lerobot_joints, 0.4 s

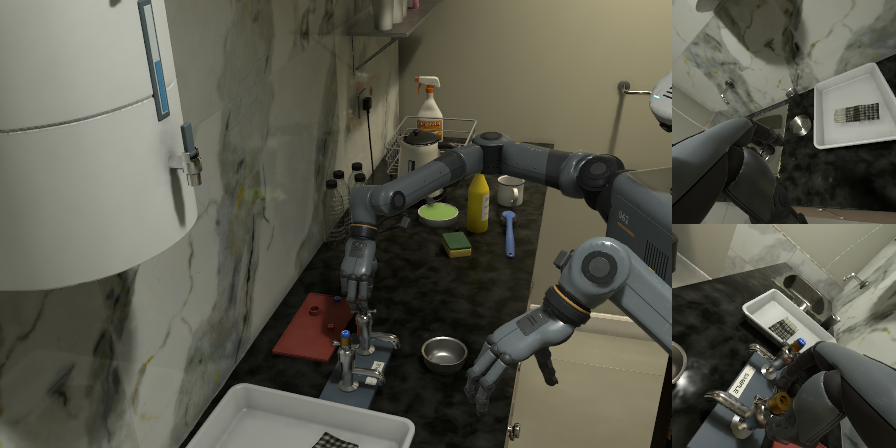R joints 60 75 -58 95 108 -55 -32, 621 -255 1014, 0 0 -100, 52 85 0, 35, tips 17 21 124, 26 73 125, 6 73 125, -13 40 66. L joints 31 74 1 127 71 -96 43, 523 307 1208, 0 0 -100, -100 0 0, 96, tips 17 13 122, 29 -106 123, 6 -107 125, -18 -107 121. Torso joints 690. Base. Camera 890 1052 1895, -14 -88 -46, -98 19 -5
{"right_j1.pos": 60.0, "right_j2.pos": 74.9, "right_j3.pos": -57.9, "right_j4.pos": 95.3, "right_j5.pos": 107.9, "right_j6.pos": -55.3, "right_j7.pos": -32.0, "right_grip.pos": 36, "right_thumb_x.pos": 16.8, "right_thumb_y.pos": 21.2, "right_thumb_z.pos": 124.0, "right_index_x.pos": 25.9, "right_index_y.pos": 72.7, "right_index_z.pos": 125.1, "right_middle_x.pos": 5.6, "right_middle_y.pos": 72.7, "right_middle_z.pos": 124.5, "right_ring_x.pos": -13.1, "right_ring_y.pos": 40.0, "right_ring_z.pos": 66.1, "left_j1.pos": 30.9, "left_j2.pos": 74.4, "left_j3.pos": 0.9, "left_j4.pos": 126.5, "left_j5.pos": 70.9, "left_j6.pos": -96.0, "left_j7.pos": 43.0, "left_grip.pos": 100, "left_thumb_x.pos": 16.9, "left_thumb_y.pos": 12.7, "left_thumb_z.pos": 121.9, "left_index_x.pos": 29.1, "left_index_y.pos": -106.0, "left_index_z.pos": 123.5, "left_middle_x.pos": 5.6, "left_middle_y.pos": -106.9, "left_middle_z.pos": 124.6, "left_ring_x.pos": -18.0, "left_ring_y.pos": -107.0, "left_ring_z.pos": 121.0, "t1.pos": 690.2, "forward.pos": 0.0, "left.pos": 0.0, "turn_left.pos": 0.0}

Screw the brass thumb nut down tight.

{"right_j1.pos": 66.9, "right_j2.pos": 55.4, "right_j3.pos": -53.1, "right_j4.pos": 64.8, "right_j5.pos": 117.1, "right_j6.pos": -92.0, "right_j7.pos": -83.9, "right_grip.pos": 27, "right_thumb_x.pos": 16.8, "right_thumb_y.pos": 26.7, "right_thumb_z.pos": 124.0, "right_index_x.pos": 25.4, "right_index_y.pos": 66.7, "right_index_z.pos": 125.1, "right_middle_x.pos": 5.6, "right_middle_y.pos": 66.7, "right_middle_z.pos": 124.5, "right_ring_x.pos": -13.1, "right_ring_y.pos": 40.0, "right_ring_z.pos": 66.7, "left_j1.pos": 30.8, "left_j2.pos": 74.4, "left_j3.pos": 1.0, "left_j4.pos": 126.5, "left_j5.pos": 71.0, "left_j6.pos": -96.0, "left_j7.pos": 42.9, "left_grip.pos": 100, "left_thumb_x.pos": 16.9, "left_thumb_y.pos": 12.7, "left_thumb_z.pos": 121.9, "left_index_x.pos": 29.1, "left_index_y.pos": -106.0, "left_index_z.pos": 123.5, "left_middle_x.pos": 5.6, "left_middle_y.pos": -106.9, "left_middle_z.pos": 124.6, "left_ring_x.pos": -18.0, "left_ring_y.pos": -107.0, "left_ring_z.pos": 121.0, "t1.pos": 690.2, "forward.pos": 0.0, "left.pos": 0.0, "turn_left.pos": 0.0}
